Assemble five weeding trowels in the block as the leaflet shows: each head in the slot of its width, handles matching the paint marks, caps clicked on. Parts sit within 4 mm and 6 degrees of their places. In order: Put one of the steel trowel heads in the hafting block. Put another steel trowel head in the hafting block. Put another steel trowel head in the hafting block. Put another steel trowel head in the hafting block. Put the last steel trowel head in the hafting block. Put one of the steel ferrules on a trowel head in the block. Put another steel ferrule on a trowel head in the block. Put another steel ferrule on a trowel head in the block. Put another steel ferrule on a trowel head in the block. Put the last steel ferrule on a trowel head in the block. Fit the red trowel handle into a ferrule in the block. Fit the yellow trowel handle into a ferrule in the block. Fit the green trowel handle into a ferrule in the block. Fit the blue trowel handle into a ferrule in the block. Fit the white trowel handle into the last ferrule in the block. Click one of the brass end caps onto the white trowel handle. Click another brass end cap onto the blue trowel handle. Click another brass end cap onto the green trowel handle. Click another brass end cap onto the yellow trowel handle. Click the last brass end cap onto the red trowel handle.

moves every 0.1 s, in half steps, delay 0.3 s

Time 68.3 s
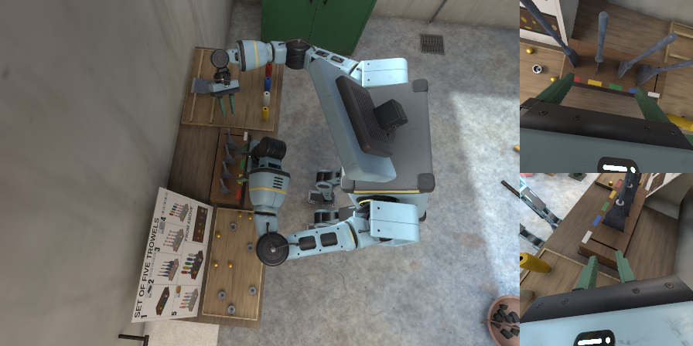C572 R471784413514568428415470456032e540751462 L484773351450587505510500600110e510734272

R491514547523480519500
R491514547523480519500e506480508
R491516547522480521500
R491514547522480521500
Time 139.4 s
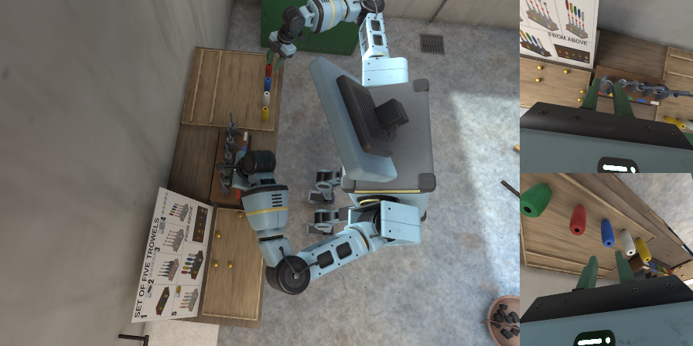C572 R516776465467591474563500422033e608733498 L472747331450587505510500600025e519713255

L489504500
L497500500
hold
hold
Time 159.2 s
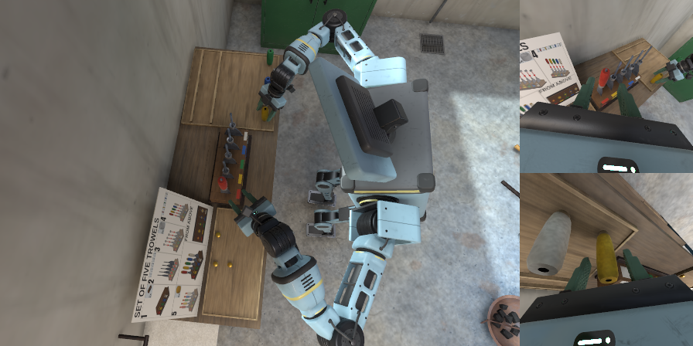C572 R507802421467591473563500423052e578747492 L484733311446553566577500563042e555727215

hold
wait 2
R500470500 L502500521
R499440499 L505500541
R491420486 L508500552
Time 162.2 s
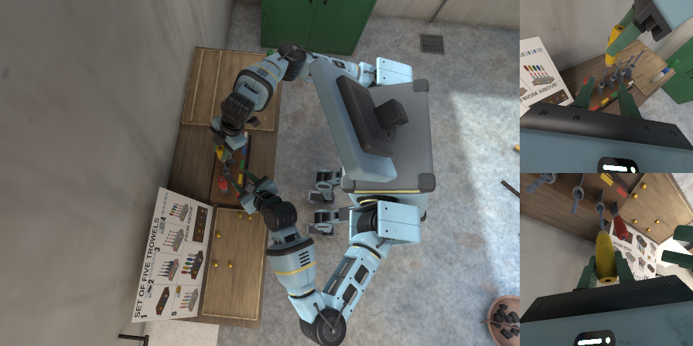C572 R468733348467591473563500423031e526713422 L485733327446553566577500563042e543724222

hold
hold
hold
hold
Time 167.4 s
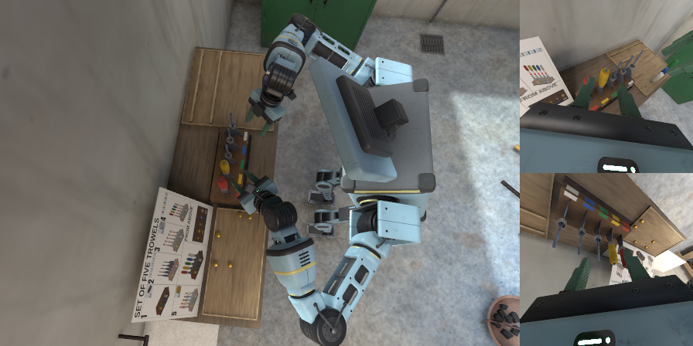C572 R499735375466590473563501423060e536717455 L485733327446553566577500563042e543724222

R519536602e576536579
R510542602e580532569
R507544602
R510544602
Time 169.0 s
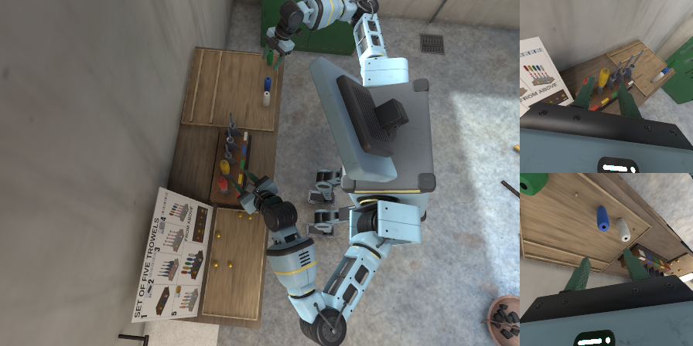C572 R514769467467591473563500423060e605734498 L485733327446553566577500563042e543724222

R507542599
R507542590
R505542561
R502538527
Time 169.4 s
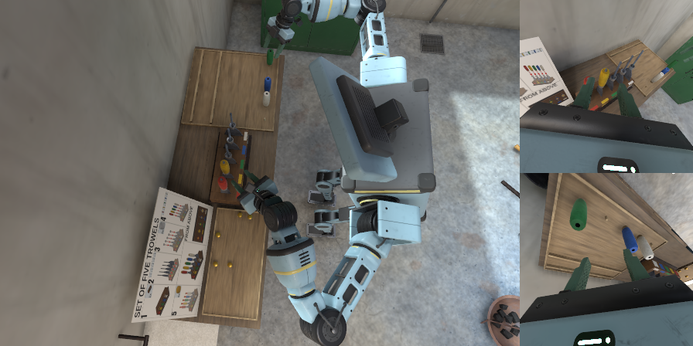C572 R515777486467591473563500423060e609733498 L485733327446553566577500563042e543724222

R500528508
R499516504
R500508503
hold
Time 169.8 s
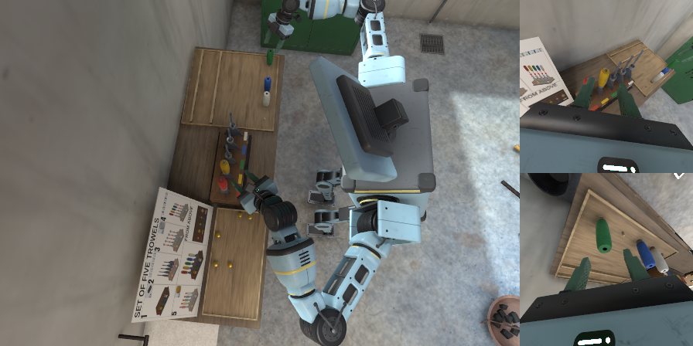C572 R516786497467591473563500423060e610733498 L485733327446553566577500563042e543724222

hold
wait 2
R497520494
R494542492
R491552492
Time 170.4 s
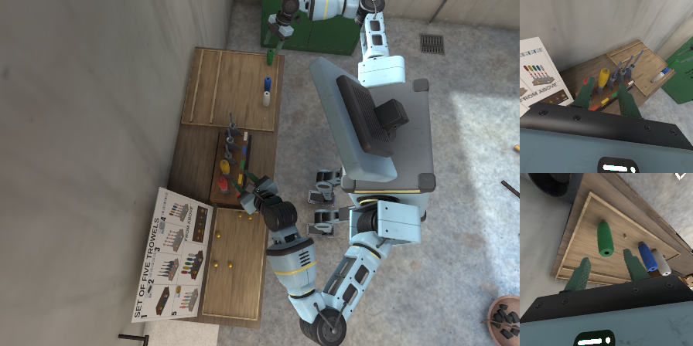C572 R516787498467591474563500423060e609734498 L485733327446553566577500563042e543724222

R491548494
R496542496
R499534499
R500518500
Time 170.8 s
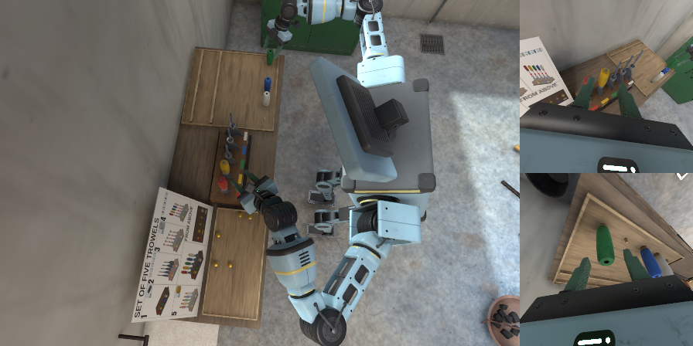C572 R515796497468591474563500423060e607736498 L485733327446553566577500563042e543724222

R500506500
hold
hold
hold
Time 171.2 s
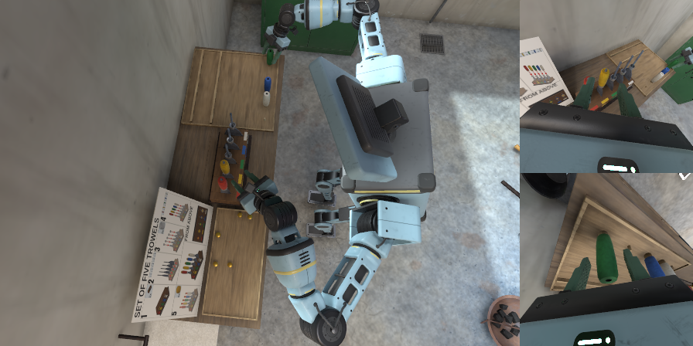C572 R514802496467591474563500423060e606737498 L485733327446553566577500563042e543724222

R500500500500500500460
R500500500500500500460
R500500500500500500460
R500500500500500500463
hold
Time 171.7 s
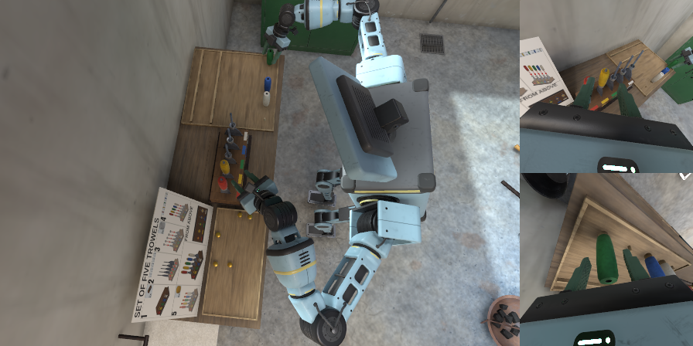C572 R514802496467591474563500423052e606737498 L485733327446553566577500563042e543724222

hold
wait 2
R500470500 L502500521
R499440496 L506500542
R493424479 L507500551
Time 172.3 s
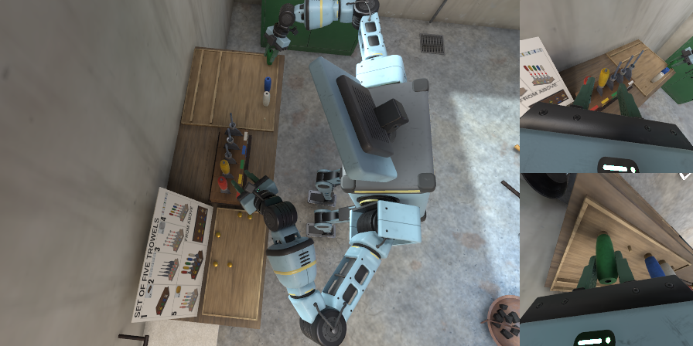C572 R514802496467591474563500423031e607737498 L485733327446553566577500563042e543724222

R487420456 L507502551
R478430434 L505500544
R473442416 L503500534
R472450411 L502500521
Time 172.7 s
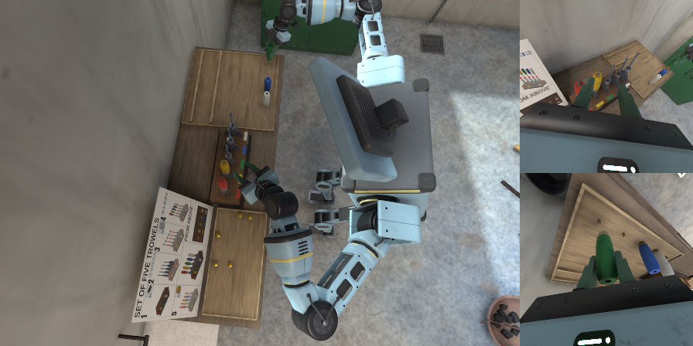C572 R513786491467591474563500422031e607735498 L487733337446553566577500563042e535722229

R472450409 L502500513
R472450409
R470450410e445504494 L500500503
R472450411
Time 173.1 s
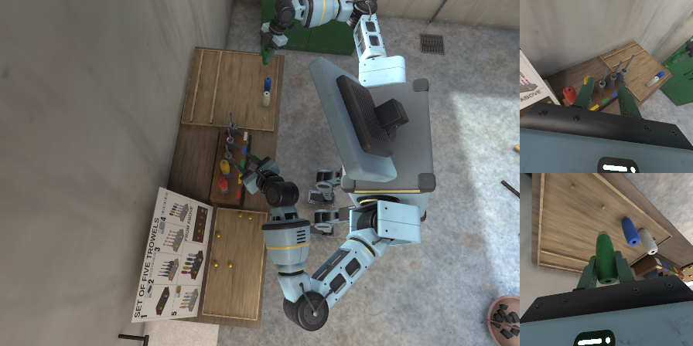C572 R507775472467591474563500422031e600737497 L487733343446553566577500564042e531721233

R470450410
R472452409
R472452409
R470454407
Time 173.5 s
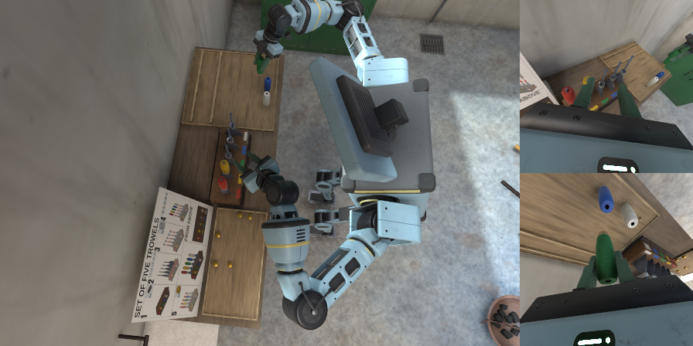C572 R500764452467591473563500423031e586737495 L487733343446553566577500564042e531721234

R469458406
R470460407e419484458
R470462407e421478452 Le506494500
R470464404e424476446
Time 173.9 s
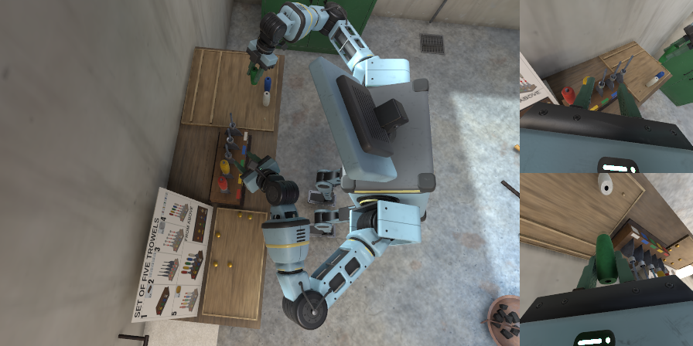C572 R495755434468591473563500423031e572737490 L487733343446553566577500564042e531721234

R469466403
R469468403
R470468404
R470468402500500503500
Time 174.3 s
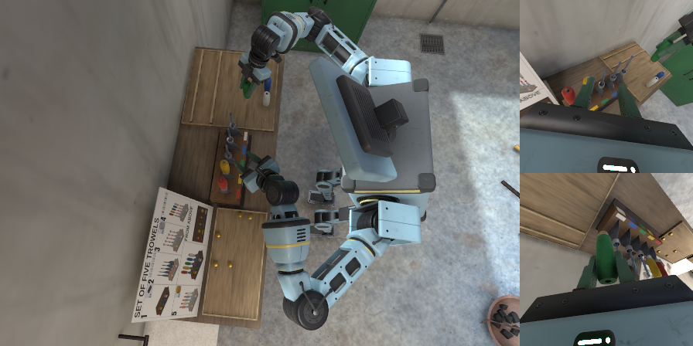C572 R488746414468591473563500423031e554733480 L487733343446553566577500564042e531720234

R470470402
R469468403e452462417
R469470403
R470472410
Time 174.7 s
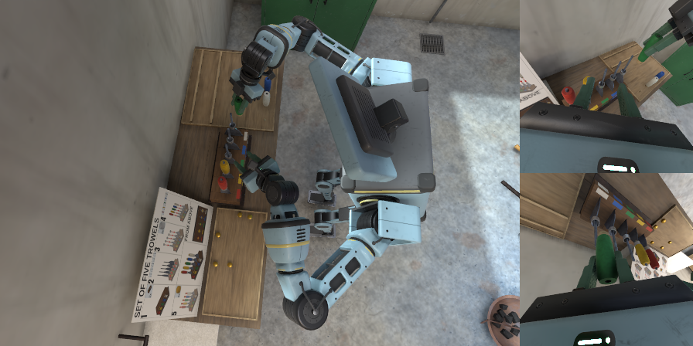C572 R481739392467591473563500423031e540728464 L487733343446553566577500564042e531721234

R472480420
R475490440
R478504459
R484506479
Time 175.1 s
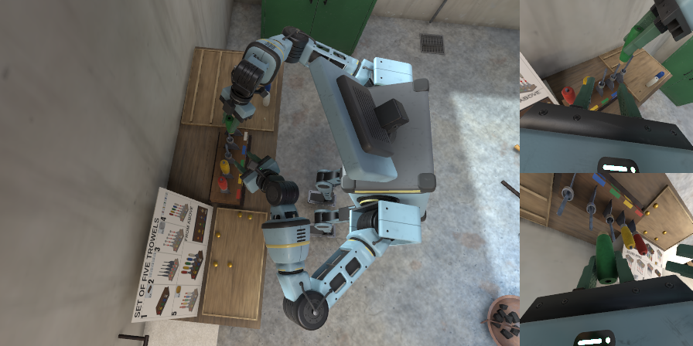C572 R474733370467591473563500423031e529719441 L487733343446553566577500564042e531720234

R491504489
R497502494
R499500496
hold
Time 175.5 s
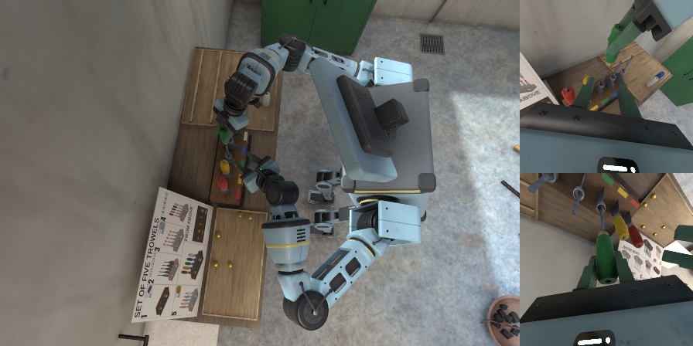C572 R470733364467591473563500423031e527719435 L487733343446553566577500564042e531720234

hold
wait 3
R501518501
R503532503
R503526503501500499500
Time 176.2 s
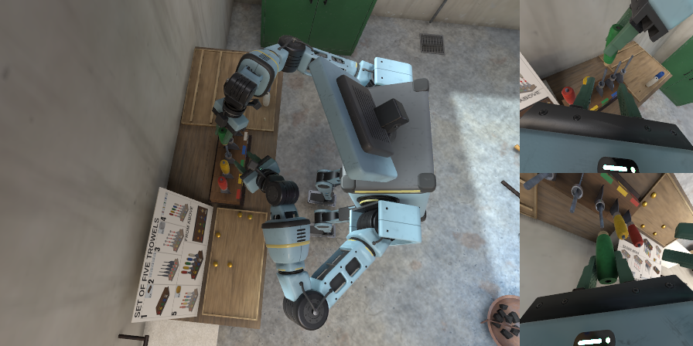C572 R470733363467590473563500423031e527719434 L487733343446553566577500564042e531720234

hold
hold
hold
R500506500
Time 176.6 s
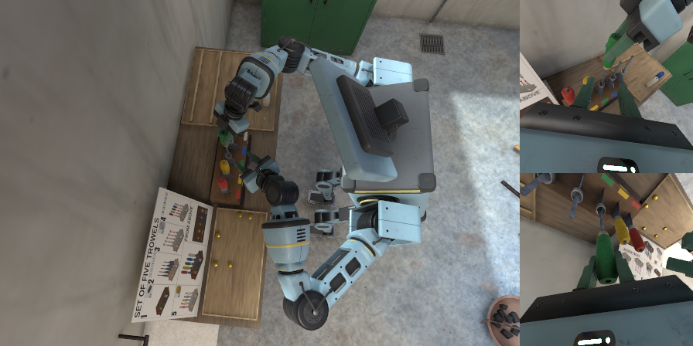C572 R470738363467591474563500423031e527722436 L487733343446553566577500564042e531720234

R500512500
R500514500
R500512500
hold
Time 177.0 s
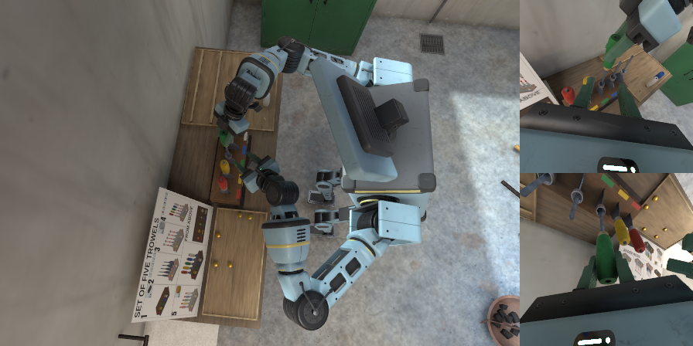C572 R470739363467591474563500423031e527722436 L487733343446553566577500564042e531720234

hold
hold
R500524500e503508511
R500550500
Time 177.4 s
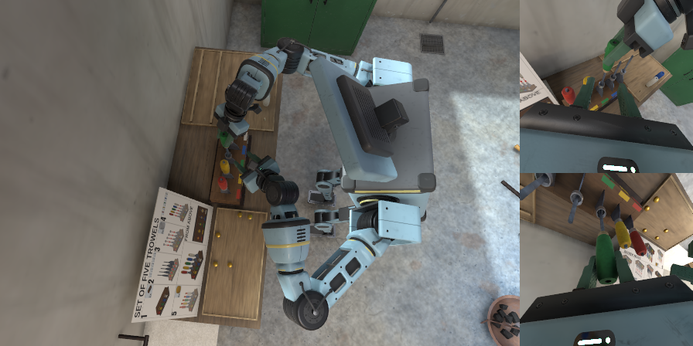C572 R470741363467591474563500423031e527723436 L487733343446553566577500564042e531720234

R500566500
R500568500
R501562499
R500546500
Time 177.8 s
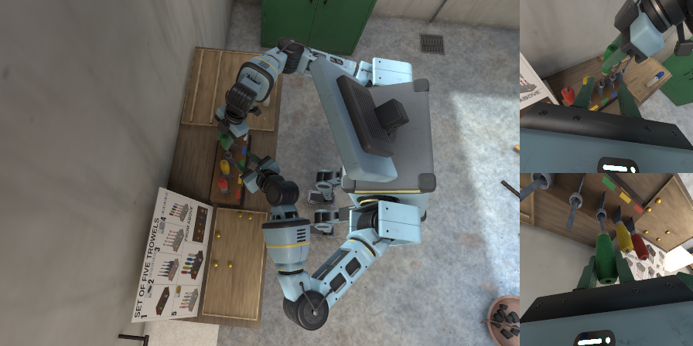C572 R470747363467591474563500423031e527726438 L487733343446553566577500564042e531721234

R500534500
R500530500
R501528499
R500524500
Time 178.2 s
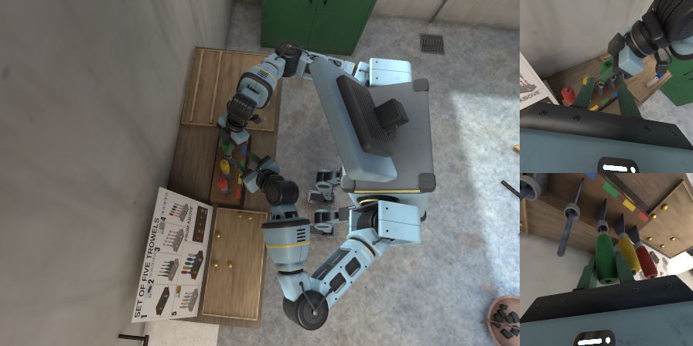C572 R470759363467591474563501423031e527733440 L487733343446553566577500564042e531720234

R501514501
hold
hold
hold
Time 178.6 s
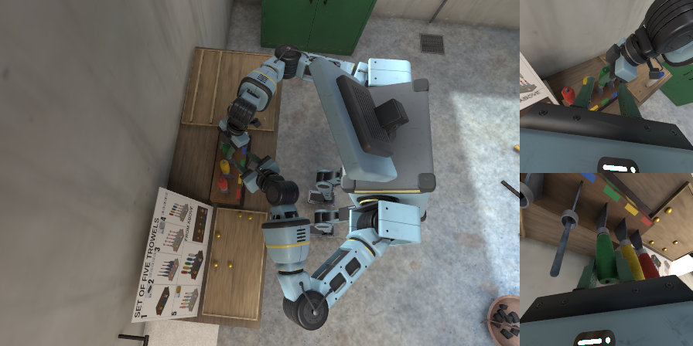C572 R470766363467591474563501423031e527737440 L487733343446553566577500564042e531720234

R500500500500500500525
hold
hold
hold
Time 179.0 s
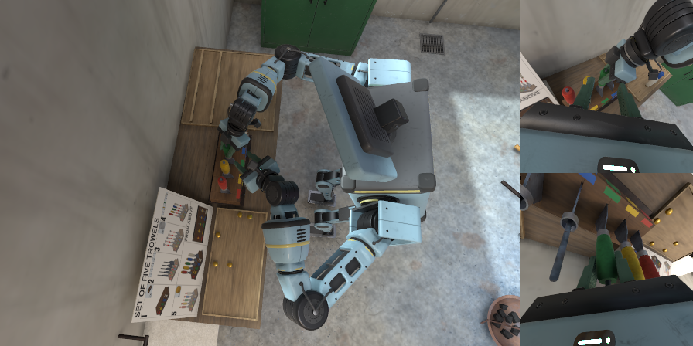C572 R470766363467591474563501423031e527737441 L487733343446553566577500564042e531720234

hold
hold
R504472504500500500504
R510442510e503464508
R523422517
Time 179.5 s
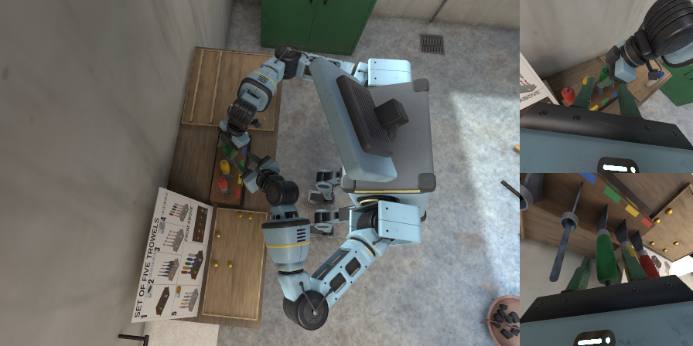C572 R470766363467591474563501423056e527737441 L487733343446553566577500564042e531720234

R537420522
R560446533
R580478544
R591494549
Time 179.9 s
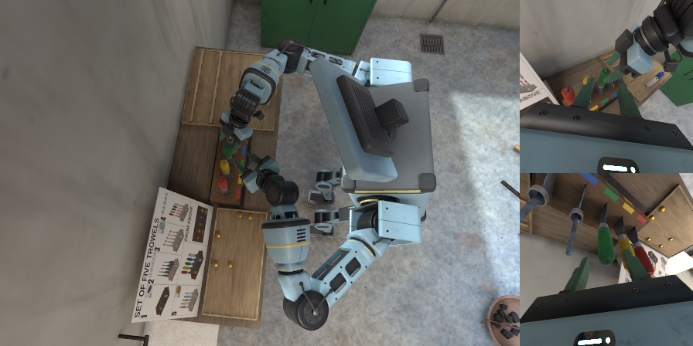C572 R475751367467591474563501423060e528729444 L487733343446553566577500563042e531720234

R591500552e539502571
R583510561
R573516571
R557526582
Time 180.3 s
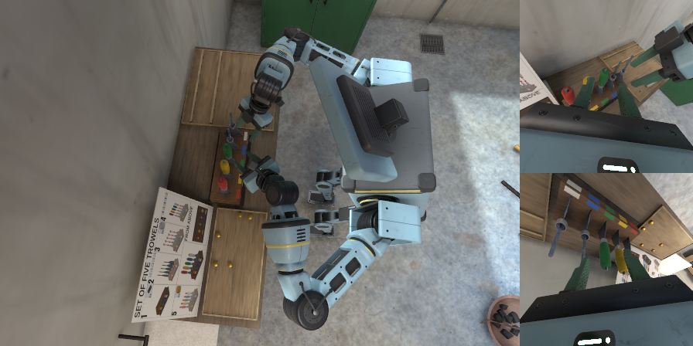C572 R492748375467591474563501423060e533729454 L487733343446553566577500563042e531720233

R540534591
R526540594
R516540593
R510542593
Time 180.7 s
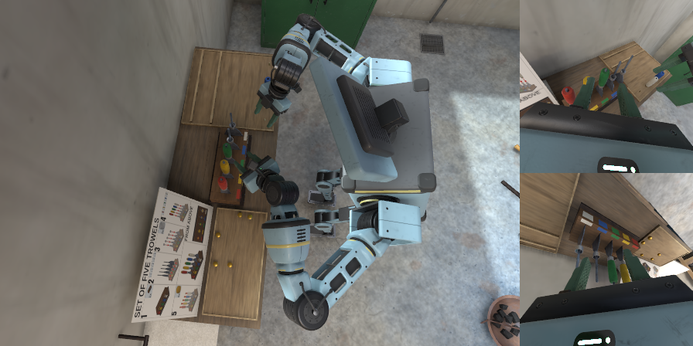C572 R507753394467591474563501423060e549734475 L487733343446553566577500563042e531720233

R509542595
R507542596
R509542595
R509542595
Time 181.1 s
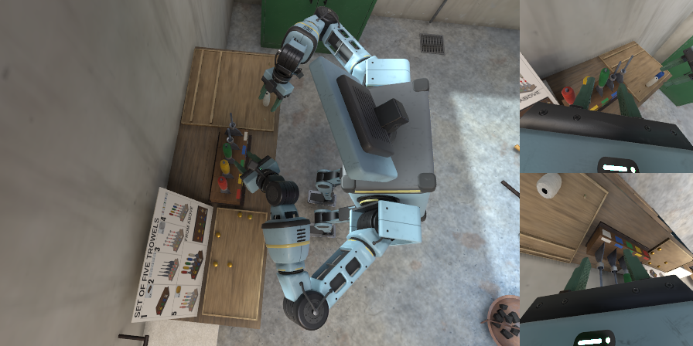C572 R509761412467591474563501423060e564738486 L487733343446553566577500563042e531720233

R509542595
R509542595499500499500
R509542595
R509542595
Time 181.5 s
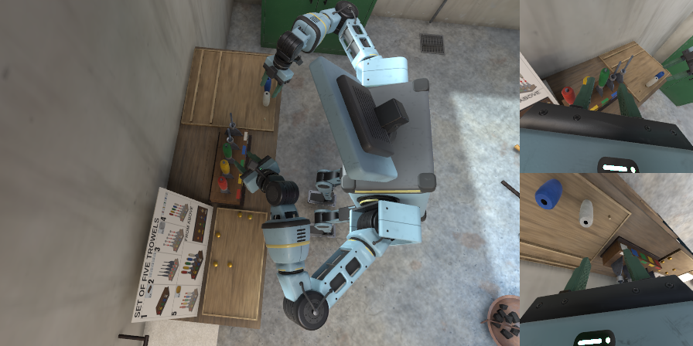C572 R511772436467591474563501423060e589739496 L487733343446553566577500563042e531720233

R509542586
R505540555
R502536524
R500526508
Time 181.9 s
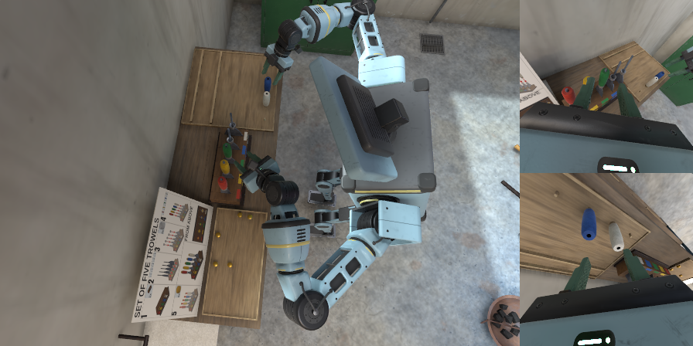C572 R513780454468591473564500423060e601737497 L487733343446553566577500563042e531720233

R499516504
R501508501
hold
R500500500
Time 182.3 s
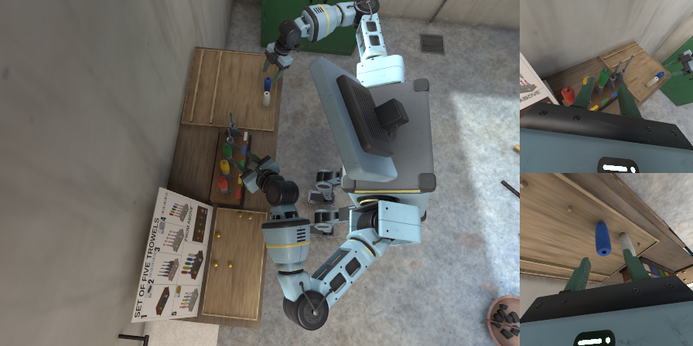C572 R514786460468591473564500423060e605736498 L487733343446553566577500564042e531720233

hold
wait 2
R491518497
R484540493
R484550493
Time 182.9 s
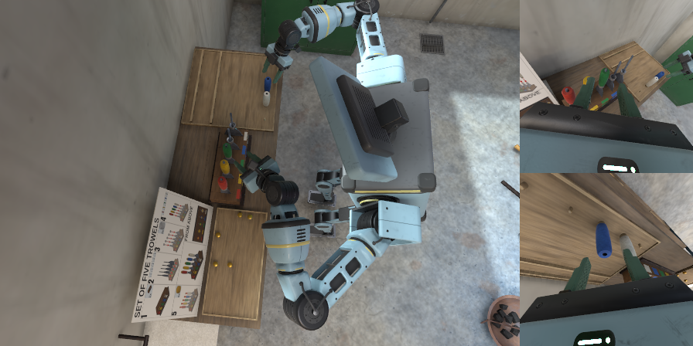C572 R514787460468591473563500423060e605736498 L487733343446553566577500564042e531720234

R490550496
R496544496
R500534497
R500518500
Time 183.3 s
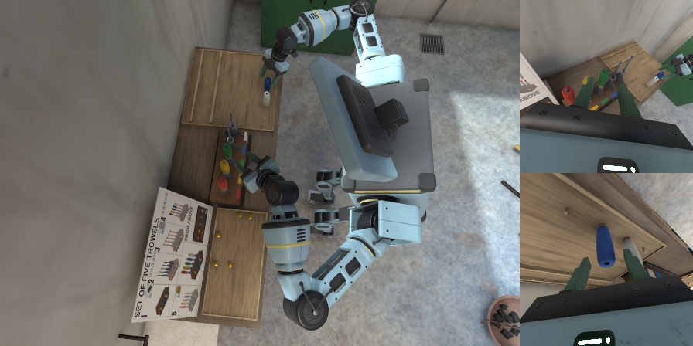C572 R511797459468591473563500423060e601739497 L487733343446553566577500564042e531720234

hold
hold
R500500500
hold
